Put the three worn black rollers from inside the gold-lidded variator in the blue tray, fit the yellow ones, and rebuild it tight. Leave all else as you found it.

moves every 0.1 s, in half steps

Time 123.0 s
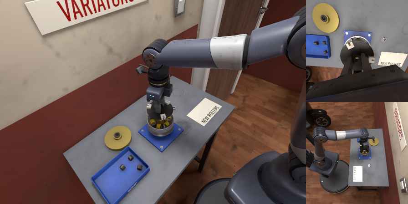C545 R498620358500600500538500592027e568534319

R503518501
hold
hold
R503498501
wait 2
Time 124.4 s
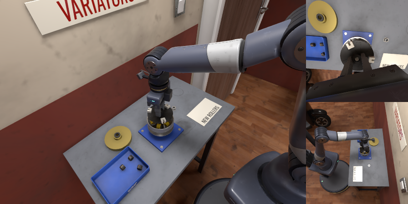C545 R498626358500600500539500592027e566535320

R506526501500502500500
R506520501
R506514501
R504508499500496500500
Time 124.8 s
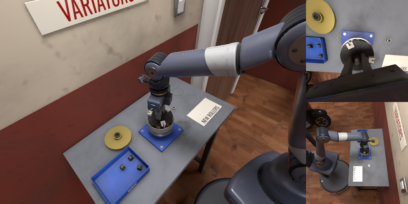C545 R498631358500600500539500592027e565535321

R504502499500490500500
R506500501502488499500
R506500501502488499500
R506500501500498500500
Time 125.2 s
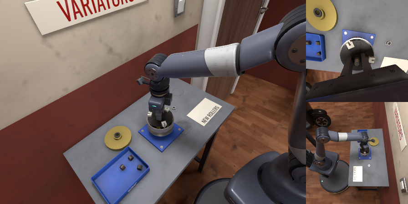C545 R498631358500600500532500595027e565535321

R506500501500508500500
R504506499
R503512501
R503510501
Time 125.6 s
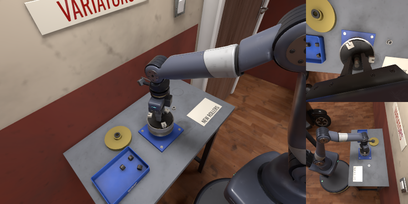C545 R498633358500600500536500593027e564536321

hold
hold
R504500499500500500512
hold
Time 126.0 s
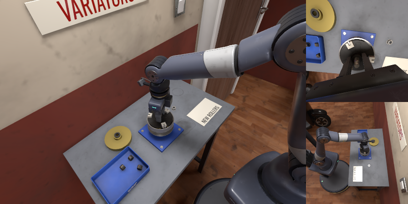C545 R498633358500600500536500593037e564536321

R502498499
hold
hold
R503498501
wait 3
R503470501500500500511
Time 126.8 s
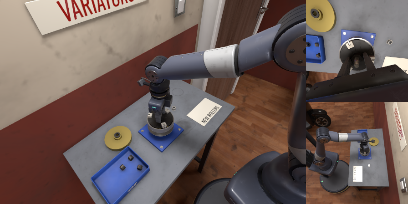C545 R498633358500600500536500593039e564536321

R502440499
R500426500
R493432497
R464456493
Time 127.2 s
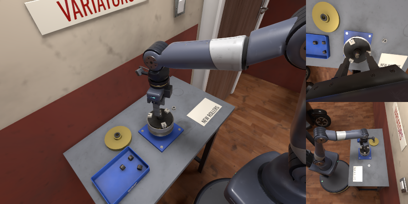C545 R497620358500600500536500593050e568534319

R432484488
R408520485500498500500
R398542484500496500500
R398558481
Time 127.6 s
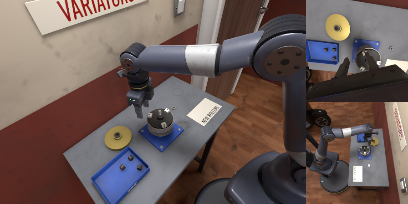C545 R479622355500600500534500594050e554542321

R402562483
R402568483499498503500
R411570485
R426568487500498500500
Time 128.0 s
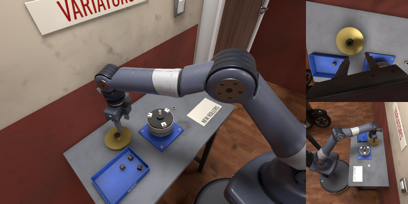C545 R458636351500600500533500594050e536559324

R446560491500498500500
R471534496
R492510498
hold
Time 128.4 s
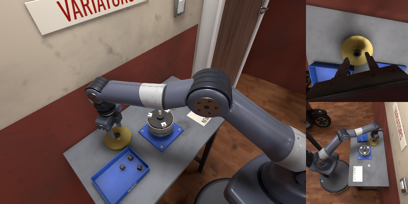C545 R450645350501600500533500595050e529569324

hold
R503522501
R503542501
R502544499501500502500
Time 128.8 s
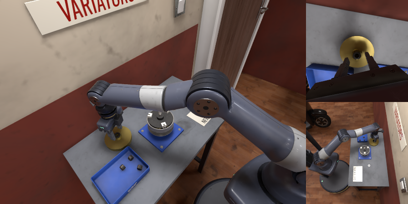C545 R450650350501600500532500595050e528570324

R502530499
R502516499
R503504501
hold
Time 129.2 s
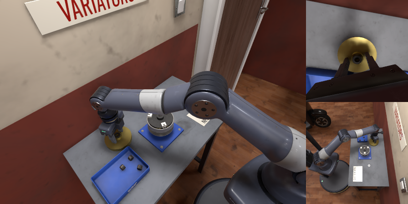C545 R450654350500600500532500595050e527571324

hold
R502498499500500500460
R502498499500500500460
R502498499500500500460
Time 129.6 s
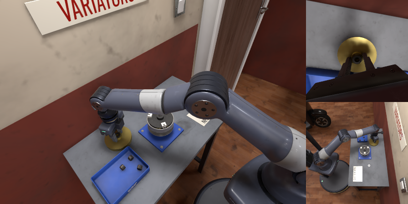C545 R450654350500600500532500595033e527571324

R503498501500500500463
hold
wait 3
R502490499
R503480498
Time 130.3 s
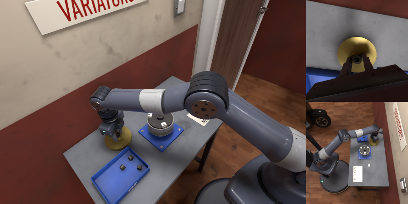C545 R450654350500600500532500595033e527571324

R503464498
R503452501
R504442499
R507444500
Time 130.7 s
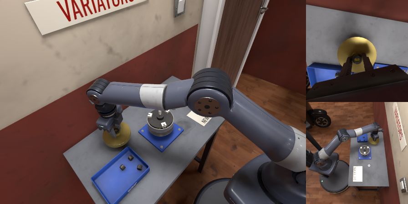C545 R450646350500600500532500595033e529568324

R510446501
R514448503
R518446502
R524444503
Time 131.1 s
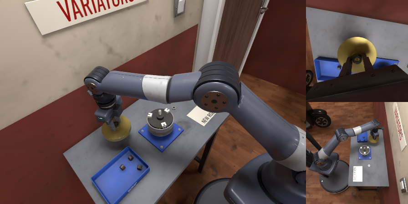C545 R452633351500600500532500595033e532563323

R529448504
R537448504
R544446504
R552446506
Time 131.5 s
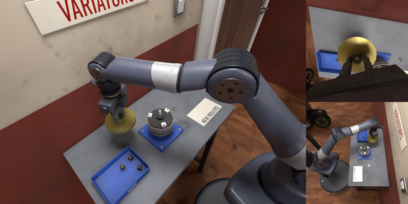C545 R460622352500600500532500595033e539555323

R563448508
R575448512
R588456513
R595466516
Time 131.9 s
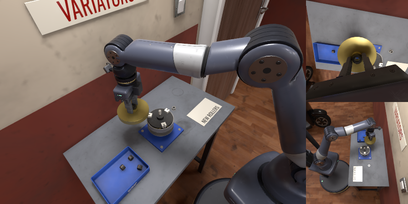C545 R475612354500600500532500595033e553543321

R600480517
R597496515
R580516512
R556534508
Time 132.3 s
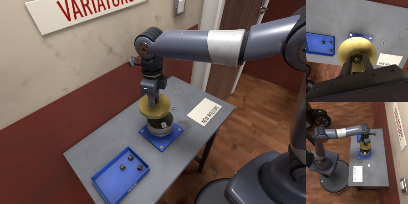C545 R494612358499600500532500595033e568534318

R529544504
R510544501
R502538499
R503526501
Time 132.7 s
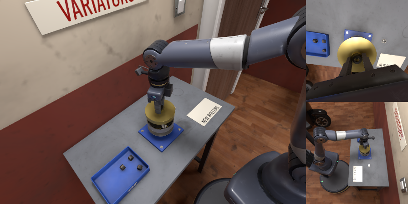C545 R498621358500600500532500595033e568534319

R503512501
hold
hold
hold
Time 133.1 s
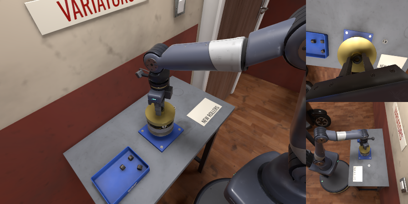C545 R498623358500600500532500595033e567534319

R500512500
R500526500
R503528501
R503522501
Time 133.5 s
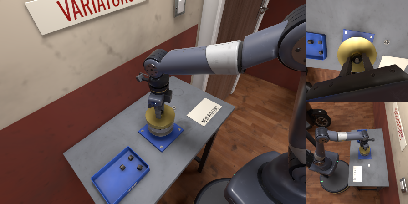C545 R498628358500600500532500595033e566535320

R503510501
R503502501
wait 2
R503500501500500500517
hold
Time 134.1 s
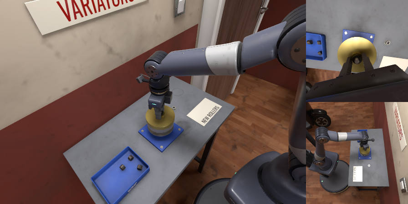C545 R498629358500600500532500595033e565535320

hold
R502498499
hold
hold
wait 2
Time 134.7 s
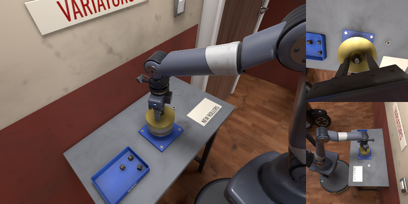C545 R498629358500600500532500595050e565535320

R503466501500500500489
R505436504500494500500
R514430522500472500500
R527450544500448500500
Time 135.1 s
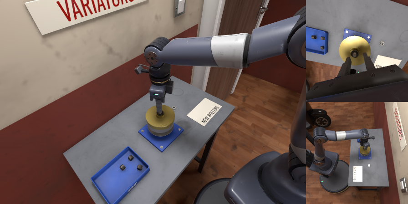C545 R499618361500600500519500598039e568534320

R544484577500424500500
R553524597500410500500
R555558600500404500500
R548578590500404500500
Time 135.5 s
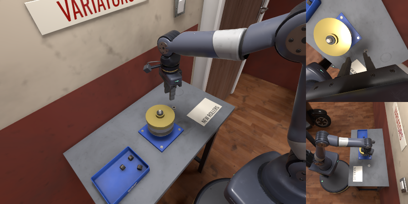C545 R510624381500600499455500589039e570535328

R540598574503402501500
R533610560503404501500
R522602536503416501500
R512584518502434499500
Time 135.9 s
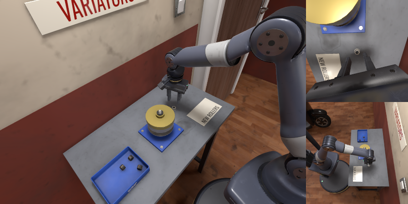C545 R515646392500600499410500543039e566542339

R506548506502460499500
R503516501
hold
hold
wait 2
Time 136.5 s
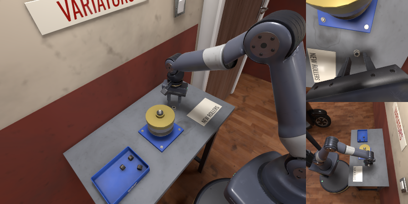C545 R516650393500600500405500533039e564545341

R501498497
hold
hold
hold
R502516499501500502494
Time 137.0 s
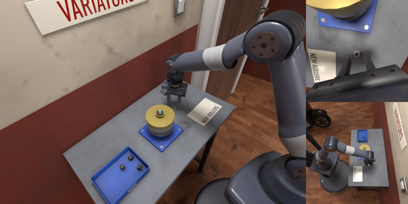C545 R516650392500600500406500533039e564544341

R502534499
R503538501
R503528501
R502514499
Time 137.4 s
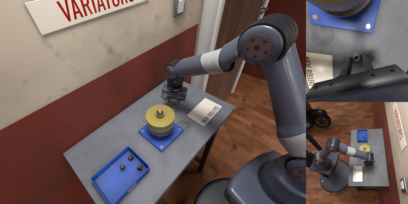C545 R516657393500600500405500533033e562547343

hold
hold
hold
R502498499500500500467
hold
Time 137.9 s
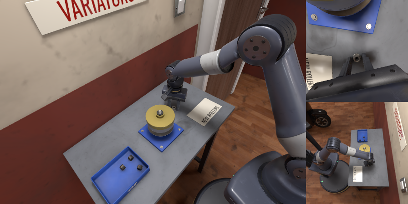C545 R516658392500600500406500533029e562547343

hold
hold
hold
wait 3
R503492501
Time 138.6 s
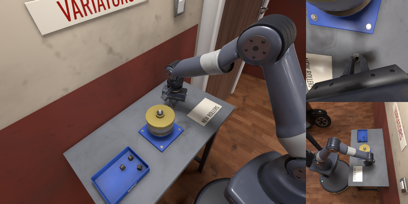C545 R516658392500600500405500533018e562547343

R502478499500496500500
R500442493500476500500
R496408486500456500500
R491390475500444500500
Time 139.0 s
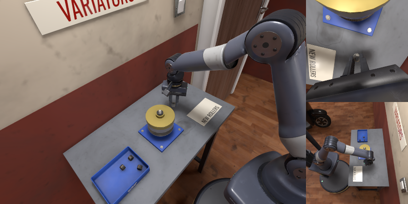C545 R515647391500600500401500516018e565543339

R482388462500438500500
R476394446500436500500
R468406435500438500500
R462416422500438500500
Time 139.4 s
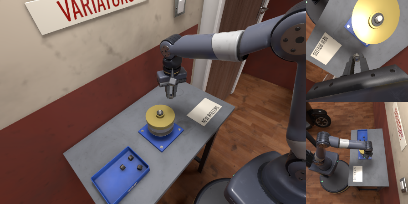C545 R509624380500600501405500469018e570536328

R459434417499440498500
R456458416499444498500
R459480421498450501500
R473500446498466501500
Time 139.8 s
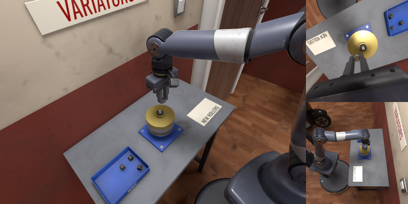C545 R500615363500600500426500433018e570533320

R487512470498480501500
R494520487498486501500
R498522494500488500500
R502522499
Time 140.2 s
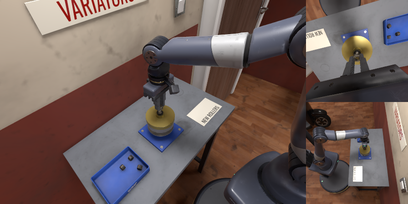C545 R498618358500600499434500425018e568533319

R502520499
R503520501
R503518501
hold
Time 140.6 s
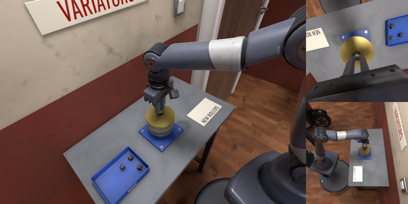C545 R498623358500600500435500424018e567534320

hold
R503502501500520500500
R503502501500542500500
R503500501500572500500
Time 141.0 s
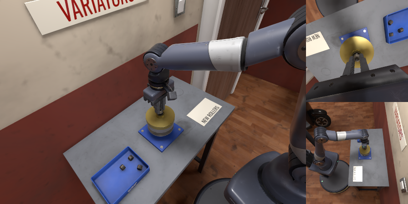C545 R498623358500600500425500434018e567534320

R503500501500598500500
R503500501500610500500
R503500501500612500500
R503500501500608500500
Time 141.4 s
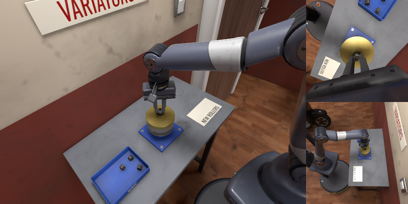C545 R498623358500600500400500505018e567534320

R503500501498610501500
R503500501498612501500
R503500501500608500500
R503500501500610500500
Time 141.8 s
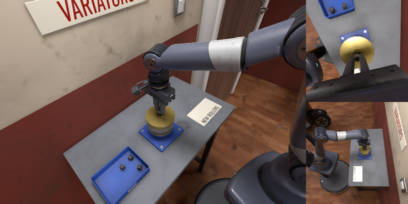C545 R498623358500600500435500576018e567534320

R503500501498610501500
R503500501498610501500
R503500501500612500500
R503500501500610500500
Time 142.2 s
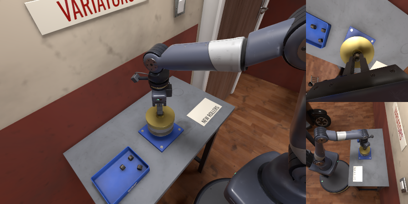C545 R498623358500600500511500599018e567534320

R503500501498610501500
R503500501498610501500
R503500501498610501500
R502500499498610501500
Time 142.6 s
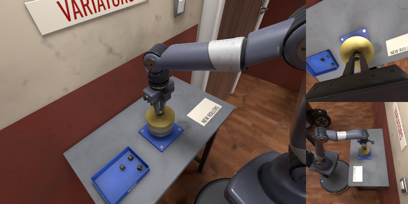C545 R498623358500600500581500559018e567534320

R502500499498608501500
R502500499498610501500
R502500499498612501500
R502500499498610501500
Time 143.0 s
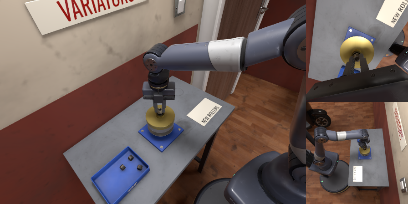C545 R498623358500600500598500482018e567534320

R502500499498610501500
R502500499498610501500
R502500499499610503500
R502500499499608503500
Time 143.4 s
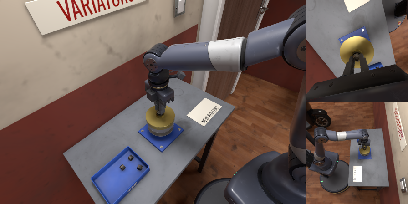C545 R498623358500600500553500415018e567534320

R502498499498608501500
R502498499500612500500
R502498499500602500500
R503498501498562501500
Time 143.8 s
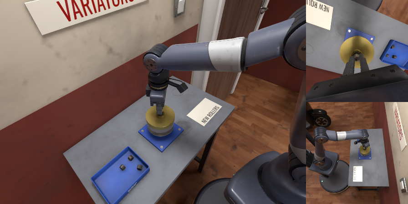C545 R498623358500600500477500403018e567534319

R503498501498522501500
hold
hold
hold
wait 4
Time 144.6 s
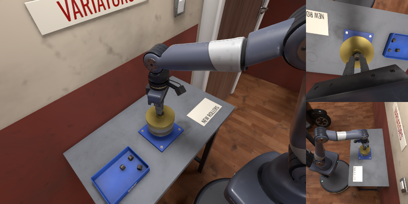C545 R498623358500600500467500406018e567534320

R503498501500494500510
R503498501500484500509
R503498501500456500500
R503500501500424500500
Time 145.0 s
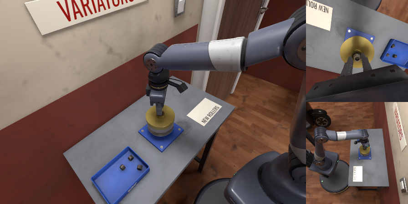C545 R498623358500600500490500400027e567534320

R503500501500402500500
R503498501500388500500
R502498499500384500500
R502498499500384500500
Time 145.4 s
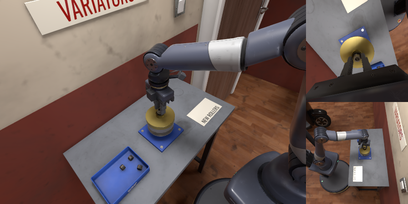C545 R498623358500600500558500418027e567534320

R502500499500380500500
R503498501500382500500
R503498501500384500500
R503498501500384500500
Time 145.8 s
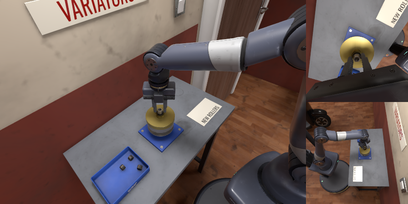C545 R498623358500600500600500492027e567534320

R503500501500380500500
R503500501501380502500
R502498499501382502500
R502498499500382500500
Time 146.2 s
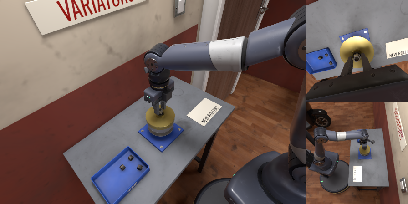C545 R498623358499600500569500573027e567534320

R502498499502382499500
R503500501502382499500
R503498501500382500500
R503498501500382500500
